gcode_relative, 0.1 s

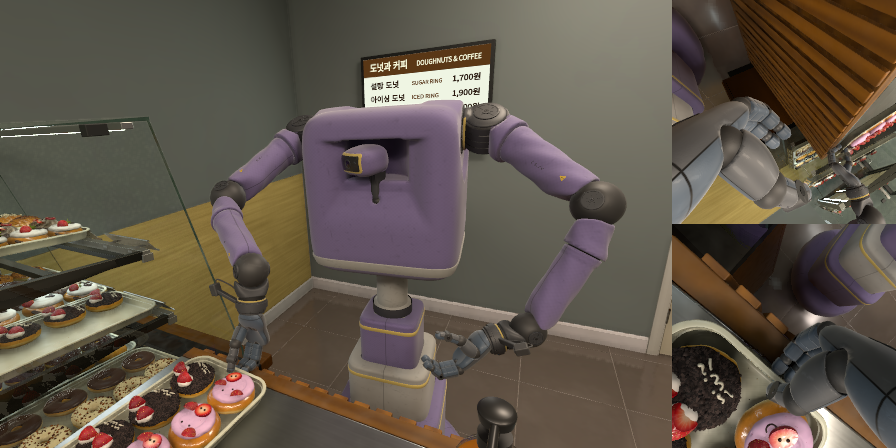R 558 -187 935, 78 -4 -62, -61 10 -78, 10, tips 19 31 105, 26 56 105, 7 56 105. L 373 186 930, 34 -87 36, -12 34 93, 53, tips 17 -6 105, 26 -75 106, 7 -75 106. Camera 1048 269 1422, -88 -38 -29, -38 92 -6

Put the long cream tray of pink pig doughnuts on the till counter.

T1 G91 G1 X-7.9 Y0.7 Z4.7 A0.0 B0.0 C0.0 S12.1
T1 M100 (thumb) -0.6 -1.9 0.0
T1 M100 (index) 0.0 -1.1 0.1
T2 G91 G1 X0.0 Y0.0 Z0.0 A0.0 B0.0 C0.0 S53.0
